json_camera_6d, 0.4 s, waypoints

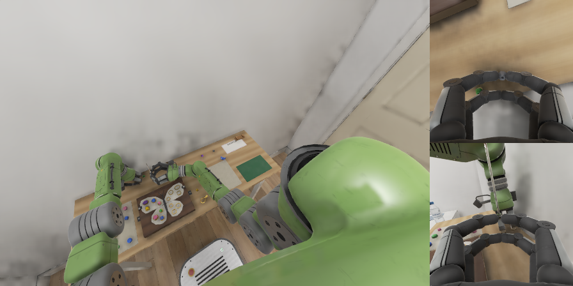R -340 166 763, -99 8 -7, -11 -70 70, 3, tips 18 -12 131, 18 7 131, -18 6 130, -18 -6 130. L -470 226 836, -3 55 83, -98 14 -12, 9, tips 18 13 130, 18 -11 130, -18 -6 130, -18 6 129. Base. Camera 802, 0 -65 -76
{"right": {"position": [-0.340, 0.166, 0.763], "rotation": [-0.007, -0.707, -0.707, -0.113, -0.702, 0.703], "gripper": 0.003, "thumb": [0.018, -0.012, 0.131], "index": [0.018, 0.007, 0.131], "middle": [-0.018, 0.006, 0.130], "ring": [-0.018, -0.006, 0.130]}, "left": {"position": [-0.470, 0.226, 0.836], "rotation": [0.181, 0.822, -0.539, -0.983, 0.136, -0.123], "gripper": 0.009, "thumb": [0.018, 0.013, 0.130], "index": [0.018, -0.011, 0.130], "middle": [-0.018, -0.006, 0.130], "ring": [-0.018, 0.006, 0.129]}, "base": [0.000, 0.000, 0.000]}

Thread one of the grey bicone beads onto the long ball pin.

{"right": {"position": [-0.339, 0.166, 0.762], "rotation": [-0.010, -0.743, -0.669, -0.113, -0.664, 0.739], "gripper": 0.000, "thumb": [0.018, -0.003, 0.126], "index": [0.018, -0.007, 0.121], "middle": [-0.018, -0.005, 0.123], "ring": [-0.018, 0.006, 0.123]}, "left": {"position": [-0.444, 0.174, 0.776], "rotation": [-0.178, 0.820, -0.544, -0.983, -0.118, 0.144], "gripper": 0.000, "thumb": [0.018, 0.007, 0.127], "index": [0.018, -0.001, 0.125], "middle": [-0.018, 0.003, 0.125], "ring": [-0.018, -0.001, 0.125]}, "base": [0.000, 0.000, 0.000]}
